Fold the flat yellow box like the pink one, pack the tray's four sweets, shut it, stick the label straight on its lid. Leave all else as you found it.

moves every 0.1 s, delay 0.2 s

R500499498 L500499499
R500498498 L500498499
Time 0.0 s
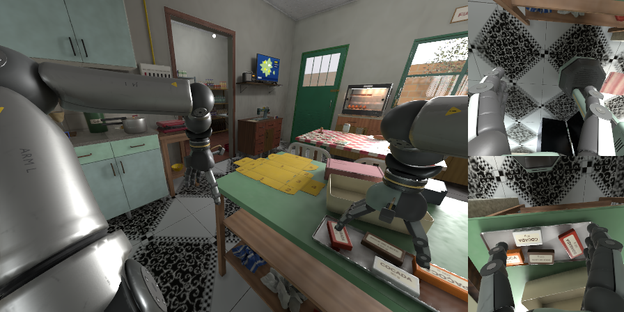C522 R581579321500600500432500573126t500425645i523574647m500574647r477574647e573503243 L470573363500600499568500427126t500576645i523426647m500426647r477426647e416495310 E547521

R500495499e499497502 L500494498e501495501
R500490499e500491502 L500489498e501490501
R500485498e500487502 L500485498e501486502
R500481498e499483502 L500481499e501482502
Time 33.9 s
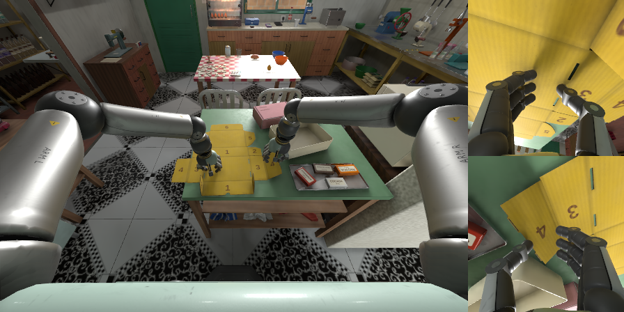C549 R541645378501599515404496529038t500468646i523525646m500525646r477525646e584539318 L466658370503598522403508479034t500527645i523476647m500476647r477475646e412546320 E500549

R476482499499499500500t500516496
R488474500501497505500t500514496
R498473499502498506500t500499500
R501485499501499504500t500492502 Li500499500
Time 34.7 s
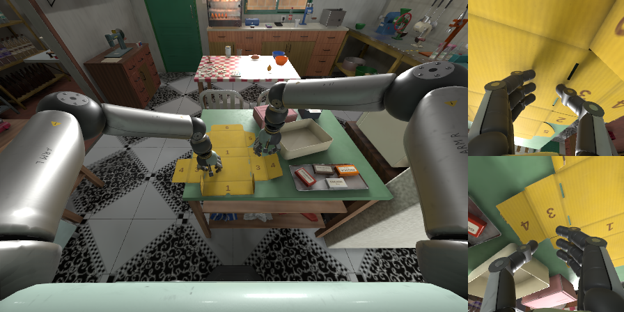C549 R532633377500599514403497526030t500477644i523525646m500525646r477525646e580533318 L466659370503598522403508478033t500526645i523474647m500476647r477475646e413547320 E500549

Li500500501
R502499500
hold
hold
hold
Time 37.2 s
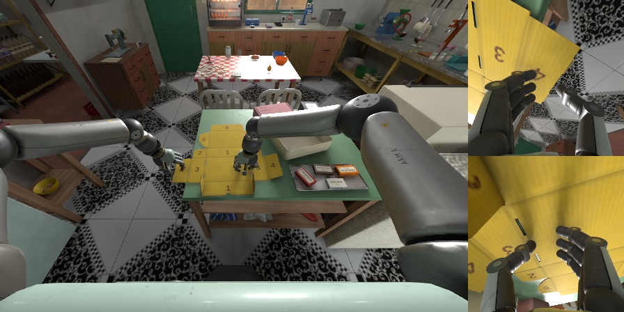C549 R509658373493597522401490513032t500474644i523525646m500525646r477525646e568549323 L422660371517596521410524463033t500526645i523475646m500476647r477475646e378551301 E500549

Rt500499501 L510499500
L508499500
Lt500498499
hold
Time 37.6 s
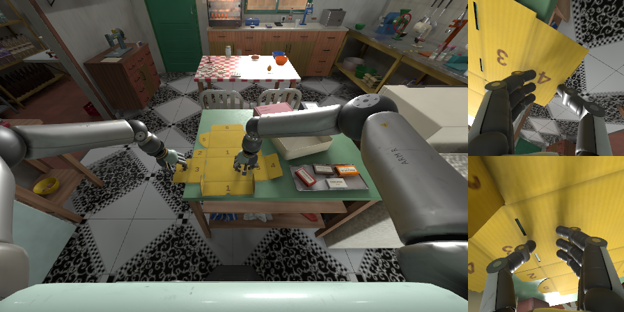C549 R509658373493597522401490513033t500474644i523525646m500525646r477525646e568549323 L425660372516596522410523463035t500529646i523475646m500476647r477475646e380551302 E500549

Rt500499502i500499501 Lt500496498
Lt500495498
L505499500499499500500
L507498500t500494499
R502507499 L507494499t500493499
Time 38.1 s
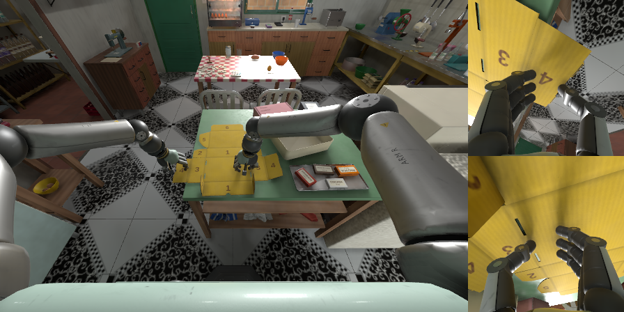C549 R509658373493597522401490513033t500474645i523524647m500525646r477525646e568549323 L426660372516596522410523463036t500529645i523475646m500476647r477475646e380551302 E500549

L507489498t500491498
L508485499499500502500t500490498e506488505
R501507498 L512484500498500505500t500489498
Ri500501499 L518482501496500508500t500488498
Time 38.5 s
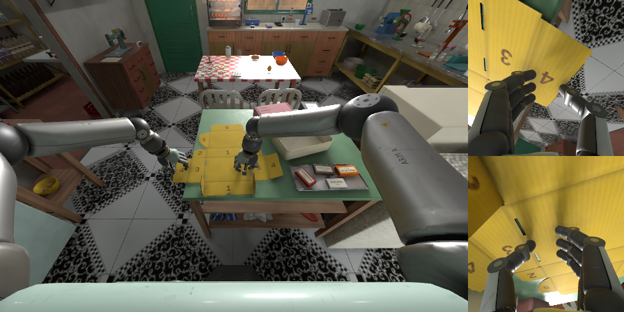C549 R509658373493597522401490513033t500473645i523524647m500525646r477525646e568549323 L427658372515597521410522462038t500531645i523475646m500476647r477475646e380550302 E500549

Rt500501500 L523481501495500509500t500487497
L529483502495500510500t500485497
Ri500501500 L532485502495501510500
L532485501496501507500t500483496
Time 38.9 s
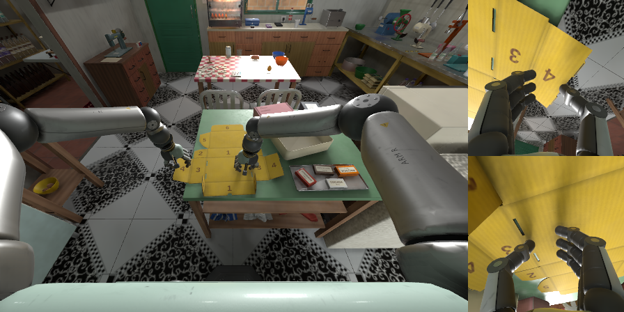C549 R510658373494597522401491513035t500472646i523524646m500525646r477525646e568549323 L431650372501599515408507461039t500532646i523475646m500476647r477475646e393542311 E500549

Rt500504499 L528484501499501503500t500481496
Rt500504499 L517478500501502497500
Rt500504499 L504473500502502493500t500492498
Rt500502500 L498479499t500505501
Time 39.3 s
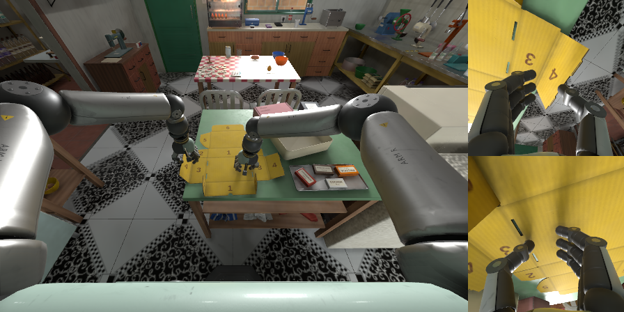C549 R509658373494597523401491513034t500472645i523524646m500525646r477525646e567549323 L442642372492599511407496464028t500521644i523475646m500476647r477475646e401538315 E500549

Rt500504500i500498500m500498500r500498500 L499492499t500509502e497495497
Rt500507498i500497499m500496499r500496499 L501498500t500509502e502497500
Rt500508498 Le503498501
hold
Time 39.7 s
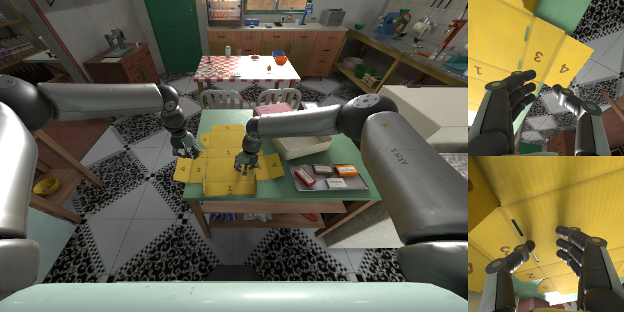C549 R510658373494597523401491513034t500472645i523524646m500524646r477524646e568549323 L442635373498599513407503465029t500522644i523475646m500476647r477475646e398534313 E500549

Rt500504500
R501501498t500501500i500500501m500501500r500500501 L500501501501500499500
R504485504501500501500t500499501r500501500 L500509511506499497500
R510470512502501502500i500501501e511481497 L499518522511497494500
